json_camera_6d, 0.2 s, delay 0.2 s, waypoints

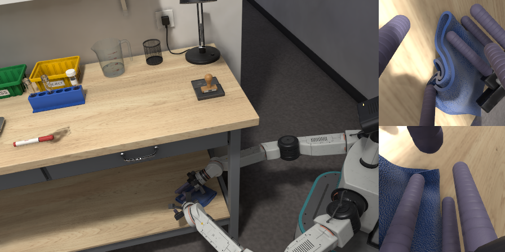R -52 363 1661, -78 61 10, -53 -58 -62, 40. L -25 399 1590, -21 5 98, -4 -100 4, 96. Camera 1605, -9 -77 -64
{"right": {"position": [-0.052, 0.363, 1.661], "rotation": [0.320, 0.539, -0.779, -0.532, -0.578, -0.619], "gripper": 0.040}, "left": {"position": [-0.025, 0.399, 1.590], "rotation": [-0.976, 0.033, -0.215, -0.043, -0.998, 0.043], "gripper": 0.096}}

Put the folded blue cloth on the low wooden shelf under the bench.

{"right": {"position": [-0.046, 0.372, 1.659], "rotation": [0.316, 0.551, -0.772, -0.535, -0.568, -0.625], "gripper": 0.016}, "left": {"position": [-0.025, 0.399, 1.591], "rotation": [-0.976, 0.029, -0.216, -0.040, -0.998, 0.045], "gripper": 0.096}}
